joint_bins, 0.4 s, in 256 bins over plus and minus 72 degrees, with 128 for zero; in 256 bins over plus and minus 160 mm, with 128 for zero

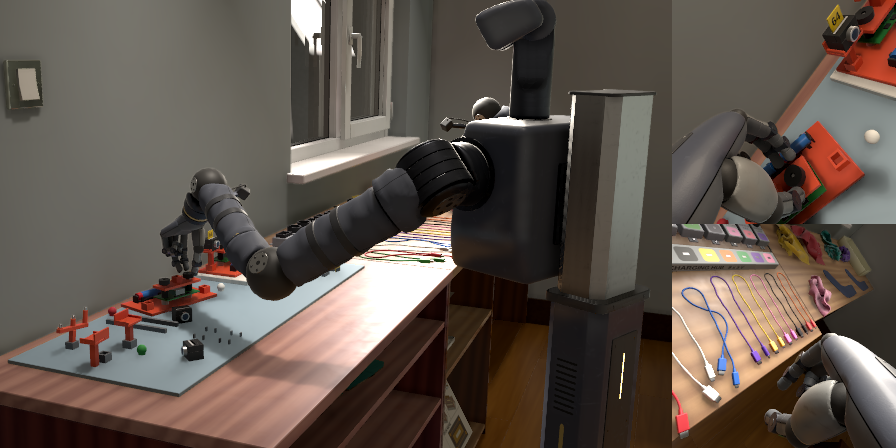R joints 64 66 -45 93 47 -92 49, 572 -498 211, -4 -8 -100, 81 -59 1, 13, tips 15 27 124, 15 66 126, 7 44 74, -10 40 66, -22 39 60. L joints 47 31 -22 78 32 -79 15, 680 328 83, 0 0 -100, -100 -5 0, 28, tips 16 -25 124, 24 -69 125, 6 -69 126, -10 -41 65, -22 -39 58. Torso joints 608. Base. Camera -815 1218 551, 73 -65 -21, -66 -75 2

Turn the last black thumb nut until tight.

128 128 128 128 128 128 128 32 128 128 128 128 128 128 128 128 128 128 128 128 128 128 128 127 127 127 128 123 128 134 77 128 128 128 128 128 128 128 128 128 128 129 129 128 128 130 128 128 128 128
